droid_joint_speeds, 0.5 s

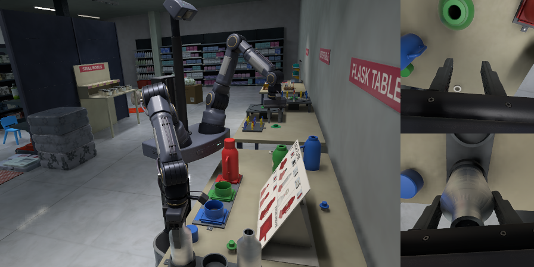R joints 33 53 -8 64 -12 52 -65, 502 -535 121, 0 0 -100, 57 -82 0, 71. L joints -20 17 -23 110 -17 55 -48, 408 250 307, 0 1 -100, -83 -56 0, 42. Torso joints 583. Base. Camera 1062 -987 690, -67 68 -30, 73 68 -6

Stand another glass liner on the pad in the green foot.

[-0.05, -0.15, 0.00, 0.05, 0.00, 0.11, 0.01, 0.41, 0.00, 0.00, 0.00, 0.00, 0.00, 0.00, 0.00, 0.62, 0.000, 0.000, 0.000, 0.000]
